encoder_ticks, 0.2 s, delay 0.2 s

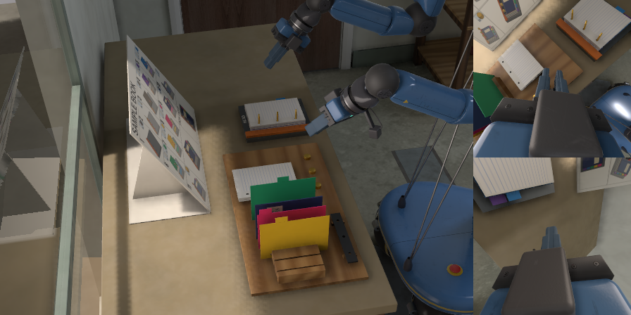R joints -5 7 110 0 -77 -86, 604 -168 107, 64 6 -76, 77 0 64, 0. L joints 4 2 117 22 -83 -56, 555 167 120, 58 -33 -74, -73 -61 -30, 14. Torso joints 658. Base. Camera 877 1413 1109, -8 -76 -64, -99 14 -5
1989,2131,3296,2047,1174,1072,0,2094,2075,3382,2296,1100,1416,14,658,0,0,2048

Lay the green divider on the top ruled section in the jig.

1988,2131,3295,2046,1174,1072,0,2237,1936,3378,2469,1429,1409,14,658,0,0,2048
